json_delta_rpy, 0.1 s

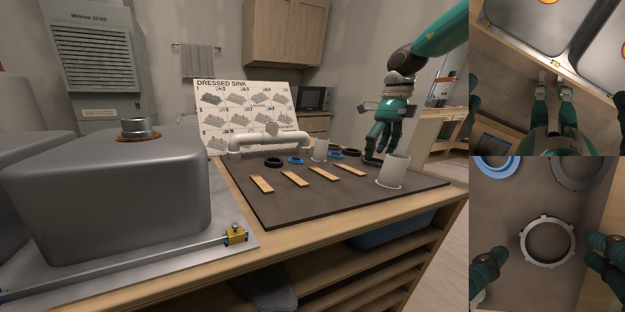R 180 -679 49, 0 0 -100, -32 -95 0, 74, tips 0 -46 146, 12 44 147, -12 45 147. L 468 71 349, 0 0 -100, 0 -100 0, 126, tips 0 75 145, 12 -74 147, -12 -74 147. Base. Head -46 20. Camera 172 -67 196, 65 -67 -34, -72 -70 0

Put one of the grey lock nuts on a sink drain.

{"right": {"position": {"x": 0.2, "y": 0.3, "z": -6.2}, "rotation": {"roll": 0.0, "pitch": 0.0, "yaw": 0.8}}}
